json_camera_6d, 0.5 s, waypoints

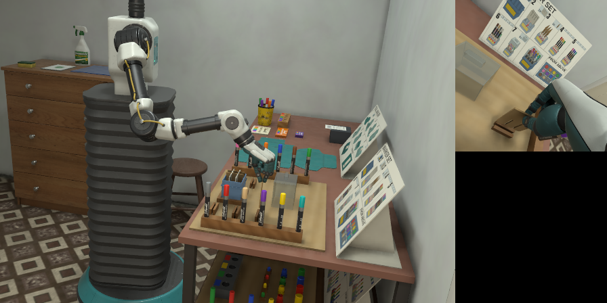R 119 92 1533, -1 95 31, 97 8 -22, 0, tips 15 39 125, 16 53 126, 7 44 69, -9 41 61, -21 40 55. Base. Camera 731, 7 -94 -32
{"arm": {"position": [0.119, 0.092, 1.533], "rotation": [0.233, -0.297, 0.926, 0.972, 0.081, -0.219], "gripper": 0.000, "thumb": [0.015, 0.039, 0.125], "index": [0.016, 0.053, 0.126], "middle": [0.007, 0.044, 0.069], "ring": [-0.009, 0.041, 0.061], "little": [-0.021, 0.040, 0.055]}, "base": [0.000, 0.000, 0.000]}

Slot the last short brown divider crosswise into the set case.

{"arm": {"position": [0.111, 0.026, 1.542], "rotation": [-0.093, -0.328, 0.940, 0.995, -0.010, 0.095], "gripper": 0.000, "thumb": [0.016, 0.045, 0.123], "index": [0.017, 0.047, 0.124], "middle": [0.007, 0.044, 0.069], "ring": [-0.010, 0.041, 0.061], "little": [-0.021, 0.040, 0.055]}, "base": [0.000, 0.000, 0.000]}
